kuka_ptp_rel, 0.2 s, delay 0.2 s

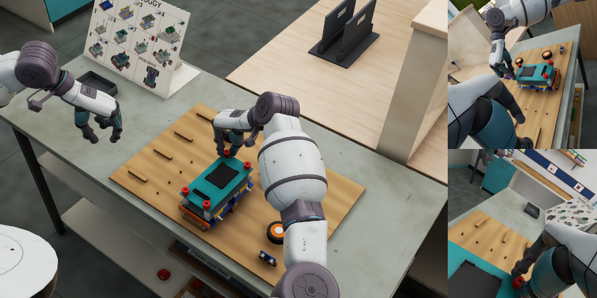R joints 129 25 -75 72 113 -71 -43, 876 43 892, -1 11 -99, 5 99 11, 0, tips 11 42 154, 35 65 156, 9 56 87. L joints 149 72 -82 119 105 -73 5, 643 261 991, -1 2 -100, -69 72 2, 14, tips 21 -34 153, 23 -82 155, 9 -55 93. Torso joints 198. Base. Camera 111 -545 1905, 54 42 -72, 61 -79 0

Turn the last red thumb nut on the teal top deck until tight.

R: PTP_REL {A1 0.04, A2 0.01, A3 -0.01, A4 0.11, A5 -0.04, A6 0.03, A7 0.10}
R: GRIP(0.2)
R: SET_thumb({thumb_x 2.9, thumb_y 0.3, thumb_z -0.7})
R: SET_index({index_x -3.4, index_y 1.1, index_z -0.5})
L: PTP_REL {A1 0.02, A2 0.09, A3 0.03, A4 0.06, A5 0.04, A6 0.00, A7 -0.03}
L: GRIP(14.2)
